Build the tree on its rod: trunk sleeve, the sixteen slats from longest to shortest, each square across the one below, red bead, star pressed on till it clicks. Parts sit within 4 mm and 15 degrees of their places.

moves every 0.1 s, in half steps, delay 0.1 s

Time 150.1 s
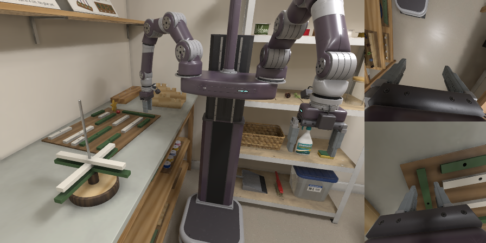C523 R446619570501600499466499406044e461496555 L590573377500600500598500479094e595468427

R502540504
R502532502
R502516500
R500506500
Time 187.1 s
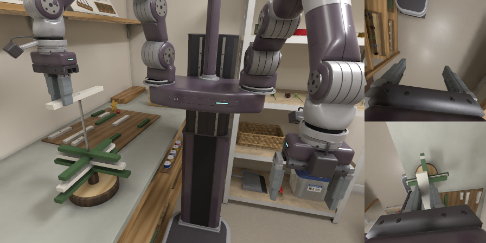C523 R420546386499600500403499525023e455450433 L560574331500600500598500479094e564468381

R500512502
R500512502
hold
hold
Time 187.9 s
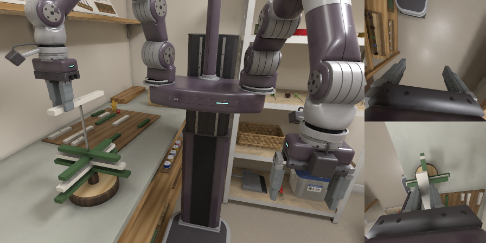C523 R420551386499600500403499525023e454451431 L560574331500600500598500479094e564468381

R500580502
R500590502
R500590502
R500590502
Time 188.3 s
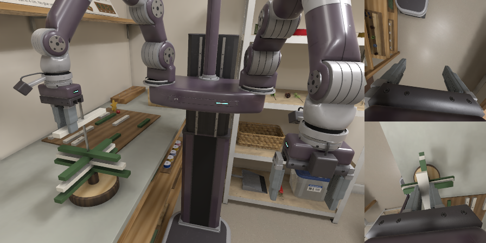C523 R420568386500600501403500525023e449458424 L560574330500600500598500479094e564468381

R502590502
R502580502
R500566502
R500546502
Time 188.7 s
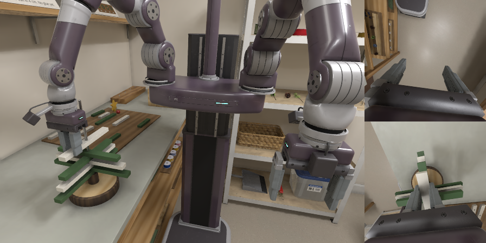C523 R420586386500600501403500525023e443468417 L560574330500600500598500479094e564468381

R500524502500500500521
R502508502
hold
hold
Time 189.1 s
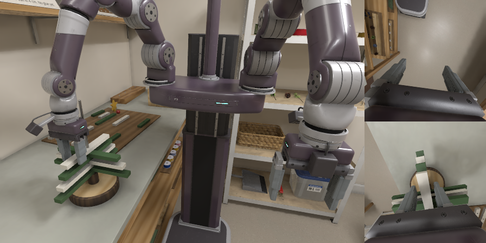C523 R420591386500600501403500525044e441473414 L560574331500600500598500479094e564468381

R500496500
R497478492
R489460489
R456458504
R420466523
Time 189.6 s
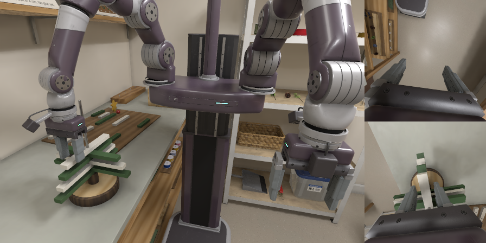C523 R419587384500600500403500525044e442471415 L560574330500600500598500479094e564468381

R397476539500502500500
R392482547
R397490559500502500500
R406500570500502502500
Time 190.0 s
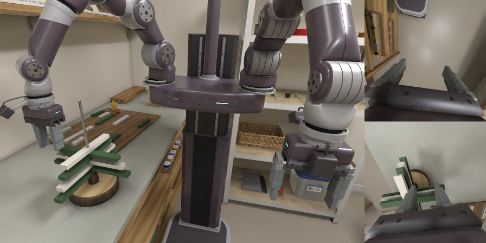C523 R400581390500600500403500526044e433471421 L560574331500600500598500479094e564468381

R421512585500502502500
R434522596500502502500
R449532603
R459538604502502502500
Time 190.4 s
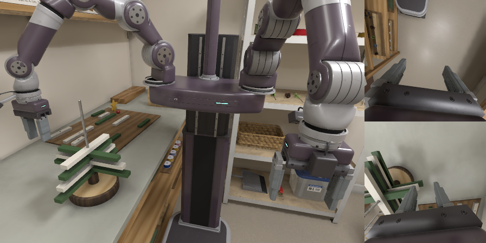C523 R383584406501600499404501527044e423474430 L560574331500600500598500479094e564468381

R469544607
R475546609500502502500
R477546608500502502500
R477546608
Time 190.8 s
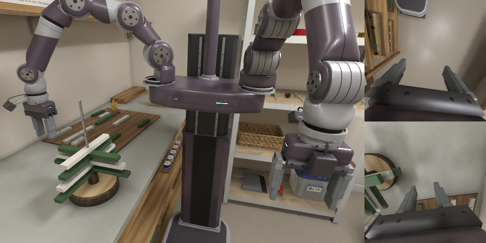C523 R375593428501600499404501528044e415479442 L560574331500600500598500479094e564468381

R479546610502502502500
R477546608
R477546610
R477546608
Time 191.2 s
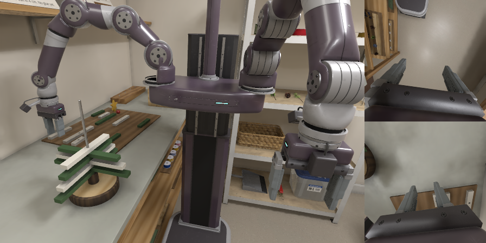C523 R370602450500600499404501530044e408487455 L560574331500600500598500479094e564468381

R479544604502502502500
R480542598
R483536588
R486530573
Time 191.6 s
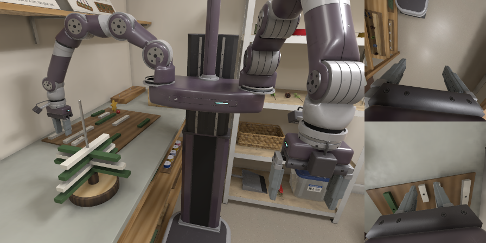C523 R365612471500600499405501530044e404497468 L560574331500600500598500479094e564468381

R489524557500502502500
R492518545
R495512531
R498506518502500500500
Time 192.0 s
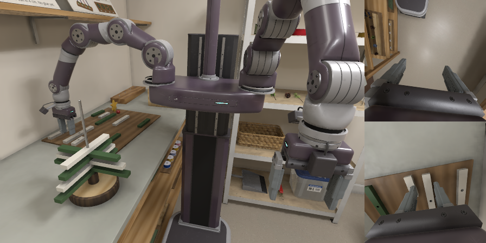C523 R361617483500600499405500531044e403504476 L560574331500600500598500479094e564468380

R501502510
hold
hold
hold
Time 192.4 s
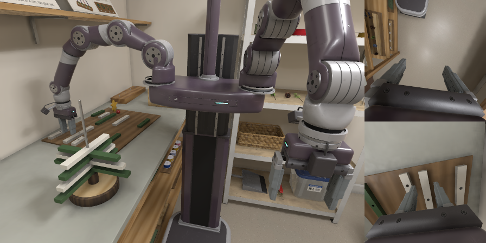C523 R361618486500600500405500531044e403506477 L560574331500600500598500479094e564468380

hold
hold
hold
R504498500
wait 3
R502512502
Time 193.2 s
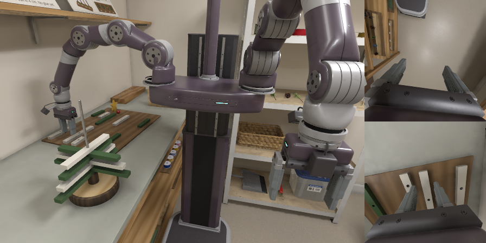C523 R361618485500600500405500531044e403506477 L560574331500600500598500479094e564468380

R502528502
R504538500e488532503 Le500502500
R502538500
R504530500
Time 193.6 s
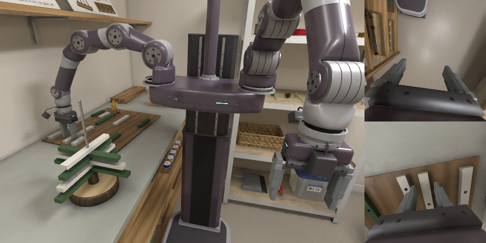C523 R361625485501600500405501531044e402510477 L560574331500600500598500479094e564468381

R502516502
R502506502
hold
hold
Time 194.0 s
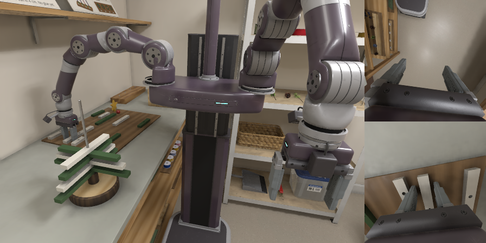C523 R361628485500600500405500531044e401514477 L560574331500600500598500479094e564468381

R502498502500500500460
R502498502500500500460
R502498502500500502474
hold
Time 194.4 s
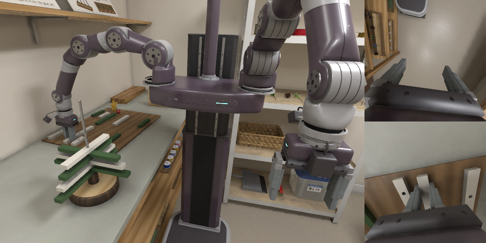C523 R361628486500600500405500531023e401514477 L560574331500600500598500479094e564468381

R502494500
R502478500
R504456498498498500500
R515432489500490498500
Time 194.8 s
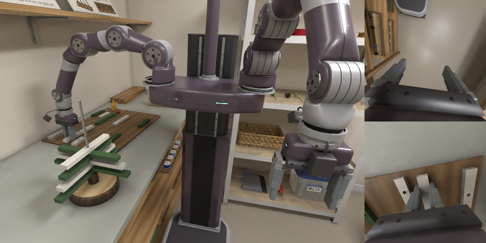C523 R361626485499600500405499531023e401512477 L559574331500600500598500479094e564468381

R526416476500482498500
R539418461500472498500
R546428450500466498500
R550438446500462498500
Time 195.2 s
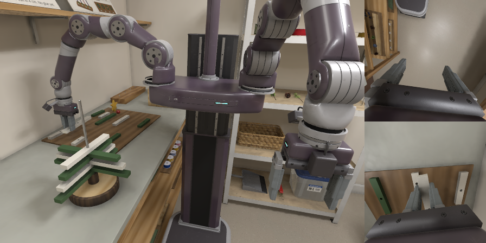C523 R367610479499600500401499517023e404496474 L560574331500600500598500479094e564468381

R550438446500460498500
R550438446498462498500
R550436446498462498500
R552436445500462498500
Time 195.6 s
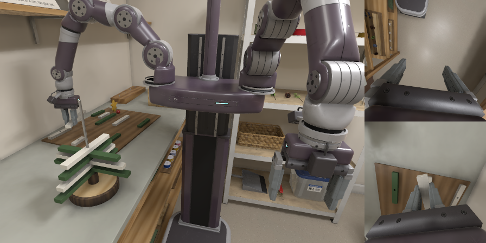C523 R377597468499600500401499489023e411481467 L560574331500600500598500479094e564468381

R552438445500462498500
R550438446500462498500
R550436446500460498500
R552436447498460498500
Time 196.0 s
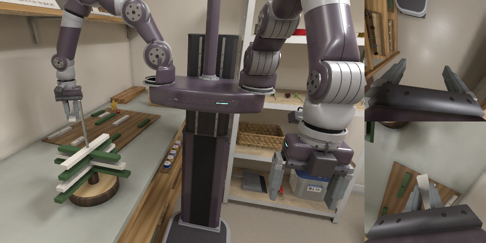C523 R387585457499600500407500463023e421468459 L560574331500600500598500479094e564468381

R552436447498462498500
R550436446500462498500
R550438446500462498500
R552438445500460498500
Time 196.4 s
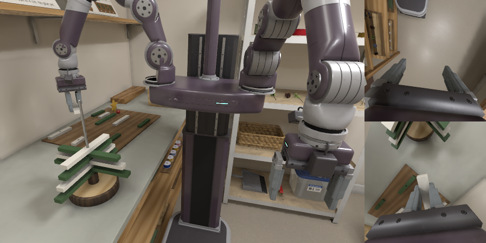C523 R397572445499600500421500439023e433457454 L560574331500600500598500479094e564468381

R552436445498460498500
R550436446498462498500
R552436445500462498500
R553438443500462498500
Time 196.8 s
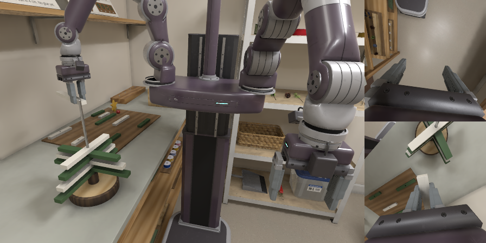C523 R407559434499600500441500420023e447449451 L560574331500600500598500479094e564468381

R555438439500462496500
R557442439498464496500
R555448439498468498500
R550460446498476498500
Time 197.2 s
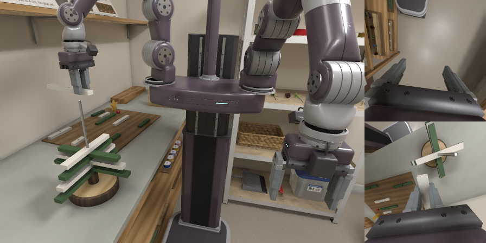C523 R418547422500600500463500407023e460444451 L560574330500600500598500479094e564468381

R544470452500482498500
R535482463500488498500
R528490470498492498500
R518494480
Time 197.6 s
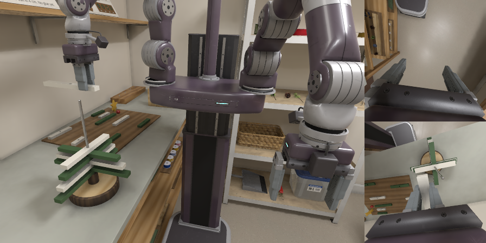C523 R426542412500600501475501403023e466443451 L560574330500600500598500479094e564468381

R511496489
hold
hold
hold
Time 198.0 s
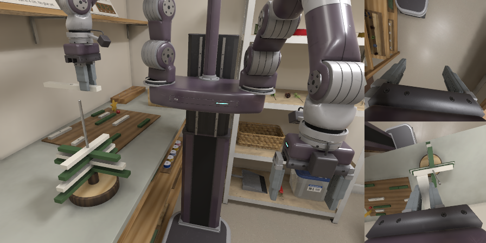C523 R428542410501600500475500403023e466442450 L560574331500600500598500479094e564468381

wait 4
R500500502
hold
hold
R500498504
hold
R502498502
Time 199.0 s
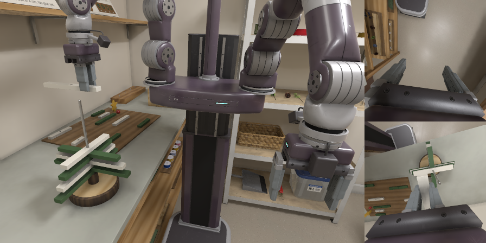C523 R428542410501600500475500403023e466443450 L560574331500600500598500479094e564468381

R511500489
R522502476
R533504463
R540506454
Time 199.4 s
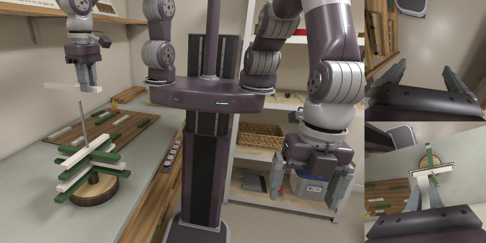C523 R430542408500600500475500403023e466443449 L560574331500600500598500479094e564468381

R540508452
R535508459
R522510476
R509508491
